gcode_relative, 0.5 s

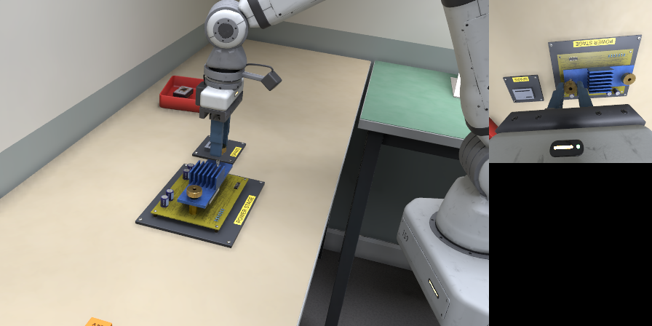R 566 -56 88, -1 0 -100, 33 95 0, 25. Base. Camera 620 831 540, -10 -87 -48, -99 6 9

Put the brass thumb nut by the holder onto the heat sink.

G91 G1 X0.5 Y-0.2 Z-4.6 A0.0 B0.0 C0.0 S0.0
